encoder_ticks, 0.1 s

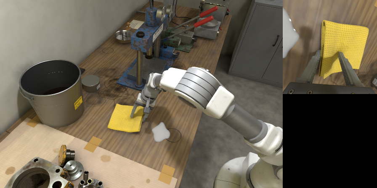R joints -11 54 -45 98 71 45 7, 567 -160 25, 28 6 -96, 94 20 28, 49. Torso joints 307. Camera 299 471 826, 27 -67 -69, -92 -40 3
1919,2667,1535,3163,2856,2565,2130,49,307

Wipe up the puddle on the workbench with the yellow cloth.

1923,2669,1542,3159,2865,2560,2126,47,307
